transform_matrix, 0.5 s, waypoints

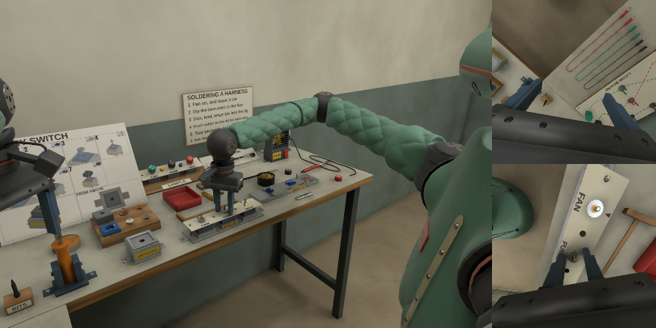R 658 -221 54, 0 0 -100, 100 -2 0, 32. L 754 313 262, 0 0 -100, 0 100 0, 110. Base. Camera 324 563 535, 30 -88 -37, -95 -31 -1
right matrix: 0.021 1.000 -0.004 0.658 1.000 -0.021 0.002 -0.221 0.001 -0.004 -1.000 0.054; gripper: 0.032
left matrix: -1.000 0.000 -0.002 0.754 0.000 1.000 0.001 0.313 0.002 0.001 -1.000 0.262; gripper: 0.110
base: 0.000 0.000 0.000

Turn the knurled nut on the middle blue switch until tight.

right matrix: -0.860 0.511 -0.004 0.658 0.511 0.860 -0.002 -0.222 0.003 -0.003 -1.000 0.055
left matrix: -1.000 0.000 -0.002 0.753 0.000 1.000 0.001 0.313 0.002 0.001 -1.000 0.262
